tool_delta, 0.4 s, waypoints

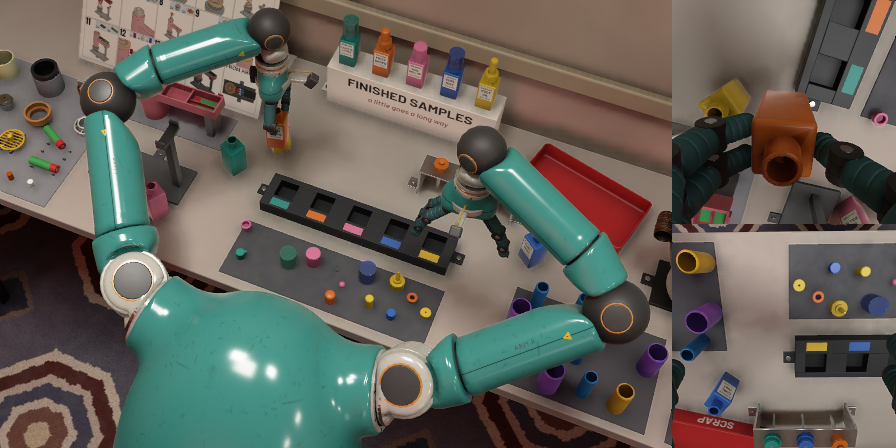R 230 1270 811, 0 100 0, -94 0 34, 126, tips 0 -75 146, 12 74 147, -12 74 147. L -92 1344 1123, 1 100 -1, -17 -1 -99, 33, tips 0 25 145, 12 -25 146, -12 -25 146. Base. Camera 1520, 1 84 55, 100 -2 0

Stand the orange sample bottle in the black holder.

R500500500 L590560558500501522485t500484495i500513496m500512497
